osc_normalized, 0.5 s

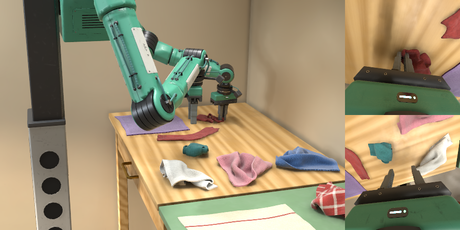R 371 -140 309, -2 -1 -100, -17 -99 2, 50. L 646 288 158, -1 11 -99, -99 -14 0, 9. Base. Camera -136 -1748 846, 25 92 -30, 97 -26 0

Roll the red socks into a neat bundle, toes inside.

[0.000, 0.000, 0.000, 0.000, 0.000, 0.000, 0.09, 0.002, -0.003, 0.000, 0.006, 0.002, -0.001, 0.89, 0.000, 0.000, 0.000]
